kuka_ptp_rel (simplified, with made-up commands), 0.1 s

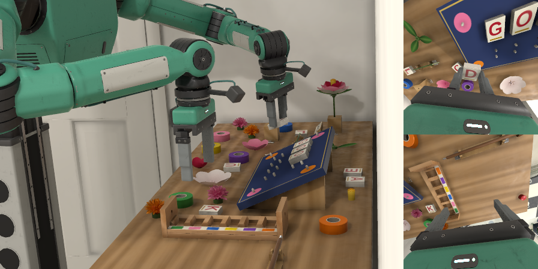R joints 57 56 -66 113 -108 94 -127, 516 -287 197, -1 -1 -100, 0 -100 1, 110. L joints 56 52 -72 108 63 -93 31, 530 296 142, 1 12 -99, -38 -92 -12, 37. Torso joints 756. Base. Camera 972 -1443 578, -35 90 -25, 94 34 -8

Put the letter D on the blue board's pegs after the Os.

R: PTP_REL {A1 -0.06, A2 -0.01, A3 -0.03, A4 -0.03, A5 -0.06, A6 -0.07, A7 -0.01}
L: PTP_REL {A1 0.97, A2 -3.61, A3 -0.28, A4 -2.09, A5 0.22, A6 -0.52, A7 5.27}
L: GRIP(27.2)
